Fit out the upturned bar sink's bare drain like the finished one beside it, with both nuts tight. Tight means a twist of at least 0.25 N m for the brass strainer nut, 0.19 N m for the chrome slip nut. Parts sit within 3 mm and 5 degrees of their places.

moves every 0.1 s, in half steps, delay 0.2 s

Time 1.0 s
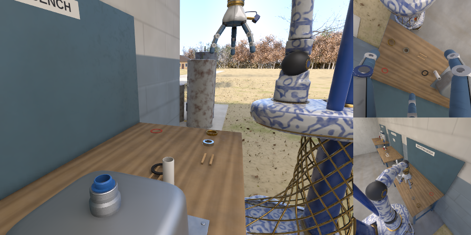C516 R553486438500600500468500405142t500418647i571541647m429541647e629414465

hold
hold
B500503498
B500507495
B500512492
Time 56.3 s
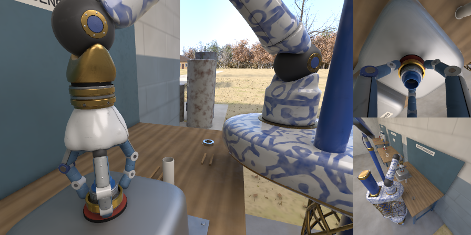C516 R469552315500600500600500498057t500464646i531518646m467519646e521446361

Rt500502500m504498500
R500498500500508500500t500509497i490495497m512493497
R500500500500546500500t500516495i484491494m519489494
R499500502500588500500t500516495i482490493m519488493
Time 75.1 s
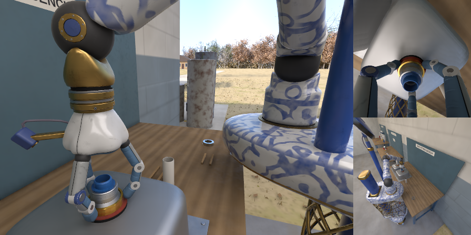C516 R469553315500600500516500599056t500462646i530516646m468518646e540453326

R502498501500384500500t500498500i504502500m497502500
R503500499500384500500t500498500i503501500m498501500
R501500498499384502500i502501500e486488522
R502500501500384500500i502501500
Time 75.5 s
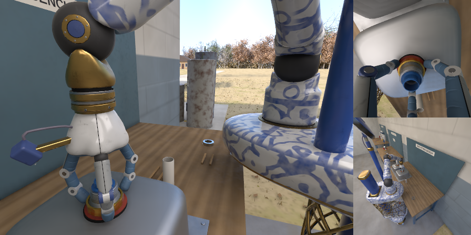C516 R469554315500600500440500580062t500460646i533518646m466520646e537450332

R502498501500386500500
R502498501500386500500i501501500m499500500
R502498501500384500500
R500498500500384500500i500501500
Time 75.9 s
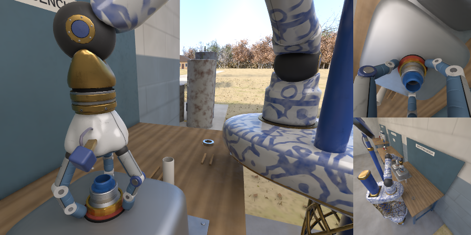C516 R469554315500600500400500509064t500460647i535519646m466520646e534447337

R499500502500386500500e485494526
R499500502498386499500
R501500503498384499500
R499498502499384502500
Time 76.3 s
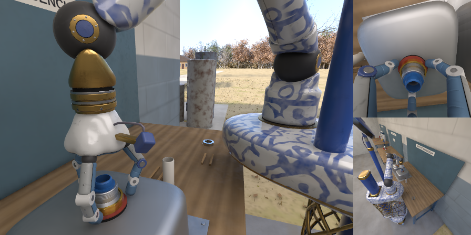C516 R469554315500600500434500425064t500460647i535520646m465520646e531446343

R500498500499386502500
R500500500500386500500e486500522
R500500500500384500500
R500500500499384502500
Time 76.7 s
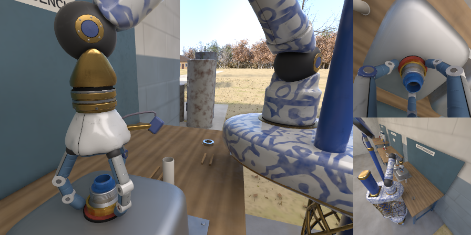C516 R469554315500600500511500401064t500460647i535520646m465520646e527445349

R499500502499386502500
R499500502499386502500
R500500500500384500500t500503500i498499500m502499500
R500498500500384500500t500505500i496498500m504498500e486506524
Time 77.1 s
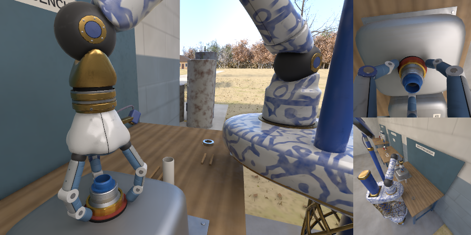C516 R469554315500600500581500441064t500460647i535520646m465520646e524445356

R498498499499392502500t500505500m504498500
R500500500499432502500t500505500i496498500m500501500
R500500500500474500500t500501500i496498500m499501500
Rt500499500i496498500
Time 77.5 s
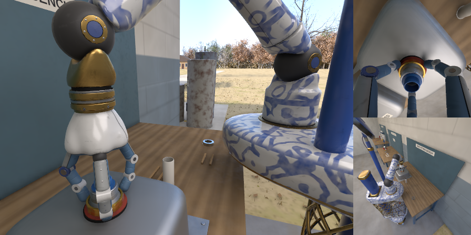C516 R469554315500600500600500499057t500465647i531518646m466519647e521447360

Ri496498500
R503500499500508500500t500505499i496497499m506497499
R502500501500546500500t500512497i488493496m513493497
R500500500500590500500t500517495i481490492m520489493
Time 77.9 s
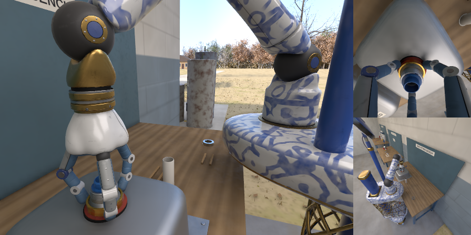C516 R469554315500600500600500498056t500464647i529516647m466519647e521447360

R502500501500612500500t500517495i480490492
R502500501500616500500m518488493
R502500501501616498500t500515495
R502500501501616498500i480492492e519496467
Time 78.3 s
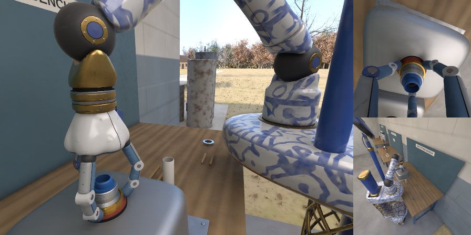C516 R469554315500600500574500433053t500467646i529515646m469520646e524445356

R502500501501616498500i479491492
R500500500500612500500i478494492m515482493
R497500501500586500500i477500493m511474493
R497498501500460500500i477507494m506466494
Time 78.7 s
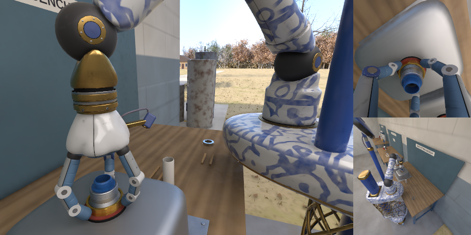C516 R470554315500600500502500400053t500467646i530506645m476532645e527445349

R496498504i479507495
hold
Ri488497496m512471492
hold
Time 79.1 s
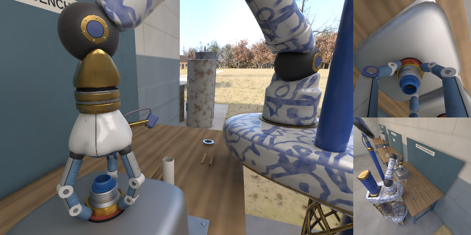C516 R471554315501600499520499402052t500466646i521517645m469525647e527445351

R497500501500500500500
hold
hold
Ri491497496
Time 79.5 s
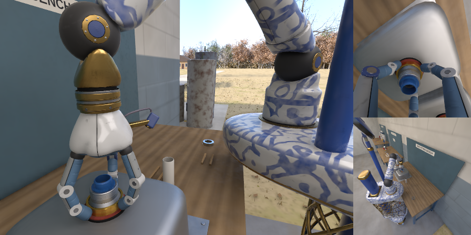C516 R471554315501600499520499402052t500465646i521516645m468525647e527444351

R500500500500500500500
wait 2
Ri492498497
R500500500500500500500
Ri493498498
hold
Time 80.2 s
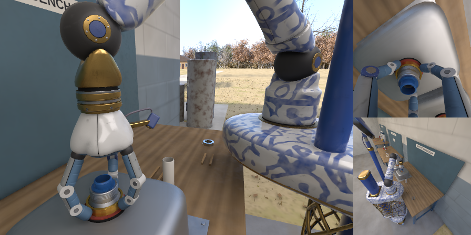C516 R471554314501600498521498402052t500464647i520515644m467523647e527444352

hold
Rt500515496i495498499m514480494
Rt500506499i498499500m505493499
Rt500499500i501500500m499500500
Rt500499500i501501500m499501500
Rt500498500i501501500m498501500
Rt500498500i502501500m498501500
Rt500497500i503502500m497501500
Rm498501500
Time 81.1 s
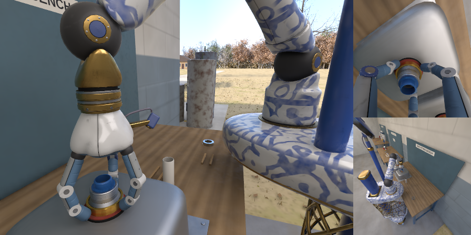C516 R471554314501600498520498402057t500461647i522516645m466525647e527444352

Rt500499500i504502500m500499500
Ri508503501m502496500
R499498502i508502501
R488498505502502501500i507501501m501496500
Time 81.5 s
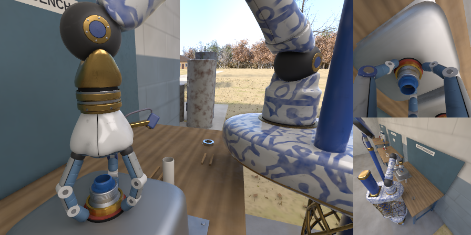C516 R471554314501600498520498402062t500460647i527519646m464524647e527444352

R478496509504502502500
R481496506504502502500
R491498504
hold
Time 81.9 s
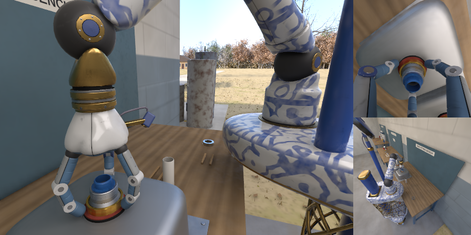C516 R468553316500600500519500402065t500460647i535520647m465520647e526445351

Rt500503500m503498500
Rt500505500m505497500
Rt500505500i500499500
R500500500t500505500m505497500
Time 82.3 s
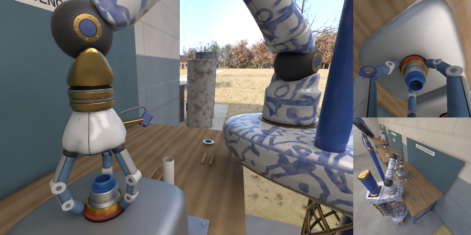C516 R468553316500600500519501402060t500463647i535520647m468519647e526445351

Rt500505500m502499500
Rt500505500i499500500m501499499
Rt500505500
Rt500505500
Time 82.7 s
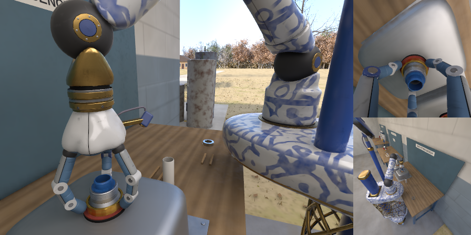C516 R468553316500600500519501402056t500469647i536520647m469518647e526445351

Rt500505499i493496499m508495498
Rt500510496i485491496m516491495
Rt500515494i479487493m522487492
Rt500515494m521488492
Ri480489493
Rm521489492
hold
R500498500500502500500
R500498500500520500500
R500498500500542500500
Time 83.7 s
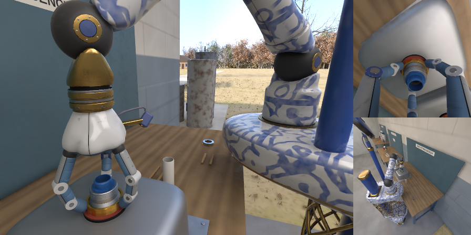C516 R468553316500600500518501402052t500471646i534519646m471517646e526445351

R501498498500556500500
R501498498500558500500i478492493m518487492
R501500498500558500500i476494493
R501500498500558500500
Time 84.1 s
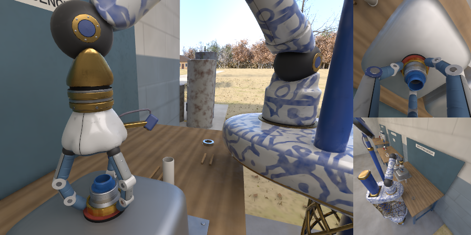C516 R468553316500600501479501402052t500471646i537516646m474519646e527445349

R501498498500546500500i474497493m515485493
R500500500500480500500i473500493m513483493
Ri472502493m512481493
R498500499
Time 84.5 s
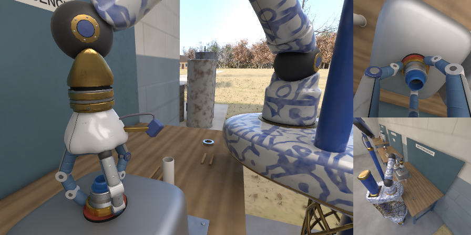C516 R468553316500600501466501406052t500471646i537515646m474519646e528445348

Ri476496493m518485492
hold
R500500500500500500500
hold
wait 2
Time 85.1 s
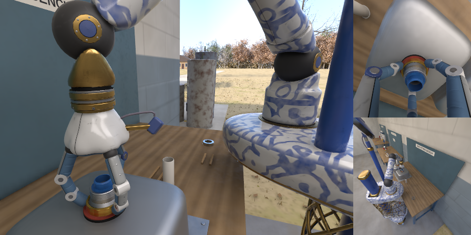C516 R469553316500600501474501403052t500471646i534518646m471517646e528445348

R500500500500500500500
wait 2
Ri477497494
Rt500511496i485495496m513489495
Rt500503499i495499499m504497499
Rt500499500i501500500m499500500
